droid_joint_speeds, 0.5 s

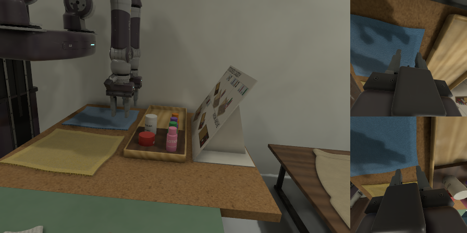R joints -50 45 37 98 -38 0 -2, 268 50 845, 0 1 -100, 100 0 0, 40. L joints 13 6 93 81 139 0 -62, 263 236 842, -1 0 -100, 100 1 -1, 40. Torso joints 815. Base. Camera 501 -810 1134, -2 95 -31, 100 5 8

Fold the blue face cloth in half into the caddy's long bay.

[0.05, 0.12, -0.18, 0.08, -0.02, -0.02, -0.03, 0.57, -0.04, 0.12, -0.11, 0.00, 0.02, -0.01, 0.02, 0.57, 0.000, -0.179, 0.036, 0.000]
